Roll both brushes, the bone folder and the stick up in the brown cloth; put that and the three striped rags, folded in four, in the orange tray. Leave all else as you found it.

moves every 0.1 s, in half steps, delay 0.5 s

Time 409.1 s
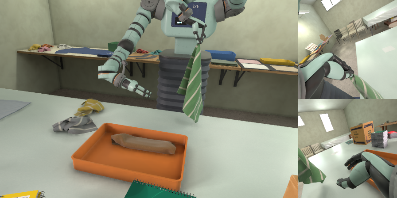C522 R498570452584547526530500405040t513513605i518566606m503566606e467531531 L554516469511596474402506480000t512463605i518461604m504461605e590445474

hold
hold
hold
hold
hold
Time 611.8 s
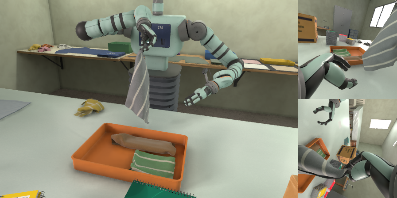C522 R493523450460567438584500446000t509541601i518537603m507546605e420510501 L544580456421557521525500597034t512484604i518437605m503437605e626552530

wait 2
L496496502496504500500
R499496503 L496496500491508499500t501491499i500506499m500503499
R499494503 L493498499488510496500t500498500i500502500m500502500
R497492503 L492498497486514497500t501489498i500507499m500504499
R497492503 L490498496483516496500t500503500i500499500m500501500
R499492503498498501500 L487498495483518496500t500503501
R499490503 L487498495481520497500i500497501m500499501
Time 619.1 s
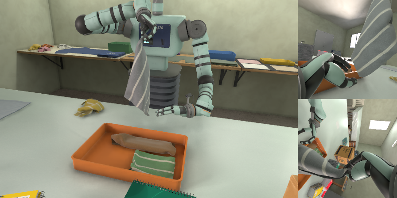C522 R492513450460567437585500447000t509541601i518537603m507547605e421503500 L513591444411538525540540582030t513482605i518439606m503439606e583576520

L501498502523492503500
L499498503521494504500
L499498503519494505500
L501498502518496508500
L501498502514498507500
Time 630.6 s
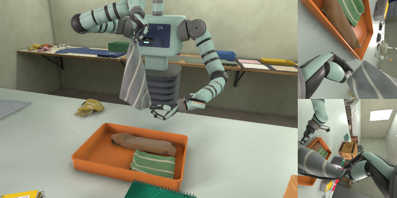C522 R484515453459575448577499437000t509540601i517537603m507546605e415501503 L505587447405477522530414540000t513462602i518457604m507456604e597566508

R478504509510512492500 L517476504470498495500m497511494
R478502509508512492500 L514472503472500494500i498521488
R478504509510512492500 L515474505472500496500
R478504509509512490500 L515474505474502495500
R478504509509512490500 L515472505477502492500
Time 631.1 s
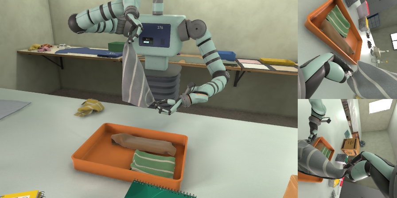C522 R478516455460582458571498429000t509540601i517537603m507546605e410502506 L509581448403487522524430567000t513462602i518458604m507456604e602567515

R478504509510512492500 L513472505479504491500
R478506509509512490500 L513472505480506493500
R479510511510512487500 L516466507480508493500
R479514513509514485500 L516462507479510491500
R476518514509516481500 L516458508478512489500
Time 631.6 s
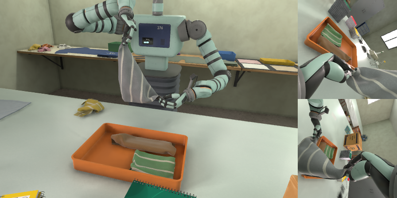C522 R472518458463588470562499422000t509540601i517536603m507546605e406501509 L514575449403499523521449584000t512462602i518458605m508454605e605566518

R474522515511518478500 L516452508477512490500t505473483
R474526515512520476500 L517448510477512490500
R475528517511520474500 L520448511477512492500e518478492
R475530517509518475500 L519448509477514492500e514480492
R476530516509518475500e476540536 L517448510477514492500e515478489
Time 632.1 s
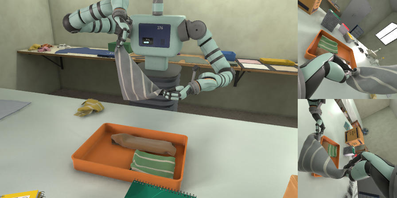C522 R466522460471594482552500415000t509540601i517536603m507546605e401502513 L518568450405512528522465591000t512462602i518458605m508454605e611562518

R478528515509518475500 L517450510477512492500e517476489
R480528515508518477500 L515456511480510493500
R482524514507516480500 L513460510483510496500
R486520512506512482500 L512464508487510495500
R487516510505510485500 L509470507490508496500
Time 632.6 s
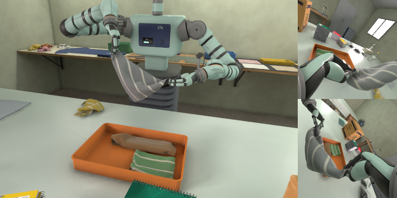C522 R460530464491599495537499407000t509540601i517536603m507546605e393509522 L524555452410528534530483594000t512461602i518458605m508454605e617555515

R490510508504508490500 L504478505493506499500
R496504506502504495500 L502488504496502500500
hold
L501498502
hold
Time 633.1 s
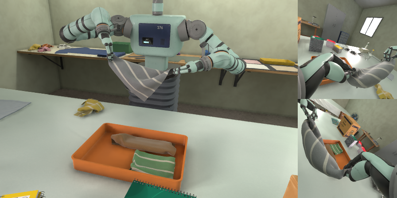C522 R455538468512599502522500402000t509540602i517536603m507546605e387517531 L528545454416540537539497592000t512461602i518458605m508454605e621549513

hold
hold
hold
hold
hold
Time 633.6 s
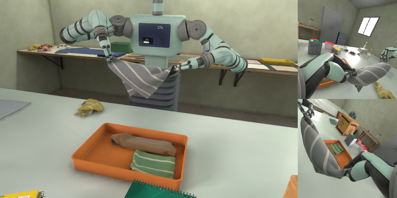C522 R454539469517598503518500402000t509540602i517536603m507546605e386518534 L529542455417542537541500591000t512461602i518458605m507454605e622548512

hold
hold
hold
hold
hold
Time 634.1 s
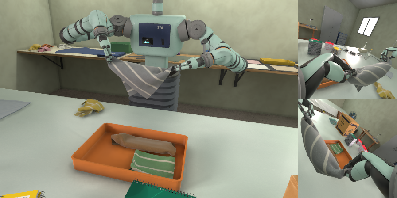C522 R454539469517598503518500402000t509540602i517536603m507546605e386518534 L529542455417542537541500591000t512461602i518458605m507454605e622548512

hold
hold
R499504503500504496500 L498490505497502497500
R500512504500506489500 L496482506491506493500
R500520504500508485500 L492476508487508490500
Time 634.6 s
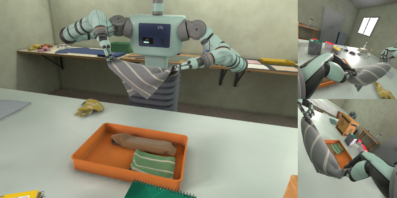C522 R454539469517598503518500402000t509540602i517536603m507546605e386518534 L529542455417542537541500591000t512461602i518458605m507454605e622548512

R500524504501510482500 L489472511487508488500
R501530508502512480500 L487470512484510487500
R504534509502514478500 L486468512481512486500
R503536507502514478500 L484466513479512485500
R503538507501514476500 L484466513479512485500
R504540509499514477500 L484466513479512487500
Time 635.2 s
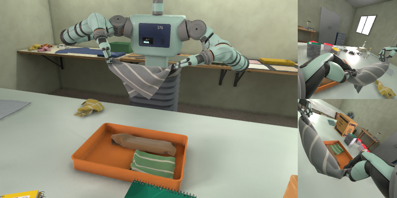C522 R455542469524597503514500401000t509540602i517536603m507546605e386522536 L528540456421548537544503590000t512461602i518458605m507454605e622545510

R504540509500514478500e512556539 L484468513481512486500
R506538510500514478500 L484472513481512486500
R508538510498512479500 L483474511482512488500
R513542510498512479500 L479476513480512489500
R516544508497512477500 L477478514480514489500
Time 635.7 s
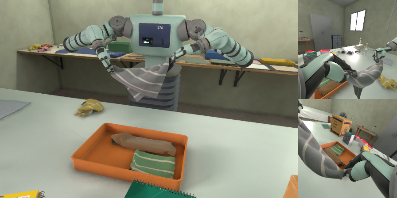C522 R456552470544590501502500400000t509540601i517536603m507546605e386532545 L525532458432565535554512583000t512461602i518458605m507454605e623536502

R522546511495514478500 L475478513480514489500
R524548512495514478500 L475478513480514489500e471484466
R523546510496512480500 L476480514480514489500e472488468
R523540508497512482500 L477484512483512490500
R520532507497510486500 L482488509486510493500
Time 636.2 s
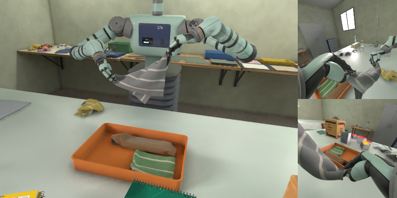C522 R459564472561579493489500401000t509540601i517536603m507546605e390547555 L520526461445578529565519573000t512461602i518458605m507454605e620529493

R516522507496506491500 L488490507490508496500
R509510505 L495492504
hold
hold
L499498503
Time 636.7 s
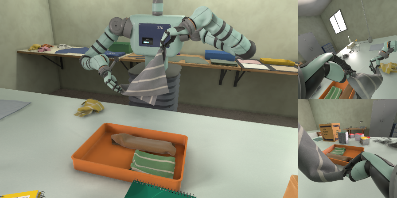C522 R465576474574565483478500403000t509540601i517536602m507546605e400561567 L513522464458588520577523560000t512461602i518458605m507454605e613524485

hold
hold
hold
R500496500501500497500
hold
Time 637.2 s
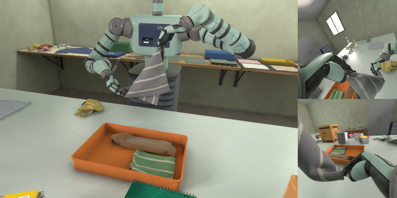C522 R467580474576562480475499403000t509540601i517536602m507546605e404565570 L512521464460590518579524556000t512461602i518458605m507454605e611523483

R501498502
hold
hold
hold
hold
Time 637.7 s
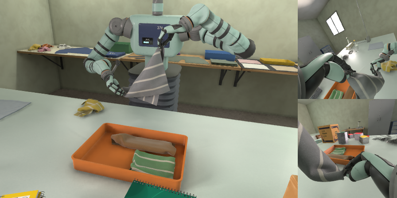C522 R467579474577561481475500403000t509540601i517536602m507546605e404565569 L512521464460590518579524556000t512461602i518458605m507454605e611523483

hold
hold
Rt508521488i499490493m497489494
Rt505501498i500506500m497500498
Rt504482503i501522503m497512500
Rt505476503i501526503m499513500
